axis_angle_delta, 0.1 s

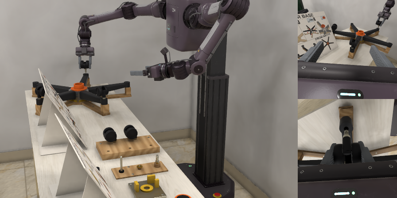R 511 -509 135, 11 34 -93, -95 30 0, 50. L 379 241 279, 61 -78 -15, -79 -61 -2, 110. Base. Camera 911 1976 735, -30 -90 -31, -95 31 0

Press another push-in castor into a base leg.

right position: -0.1 -0.1 -0.5; rotation: 0.07 -0.08 -0.99 0.2; gripper: 3.8
left position: 0.0 0.0 0.0
base: 0.0 0.0 0.0
